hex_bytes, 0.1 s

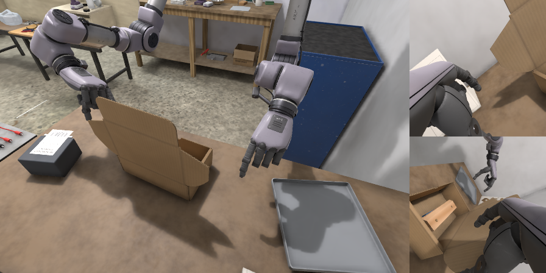R -293 362 463, 8 89 -46, 94 -22 -26, 50, tips 15 4 125, 25 93 127, 5 43 74, -11 40 66, -27 37 60. L 123 403 325, -16 96 -22, 47 27 84, 52, tips 15 -1 125, 25 -92 126, 5 -43 74, -11 -40 66, -27 -38 59. Base. Camera 561, 1 69 73, 100 -1 0

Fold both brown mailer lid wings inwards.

7C08027EE7FF80B7F19547F36EA80F80F8C17E980080083080080083180080D81A8137D97FB82B8078EE8147FA7E68057F3811808800800800800800800800800800800800800
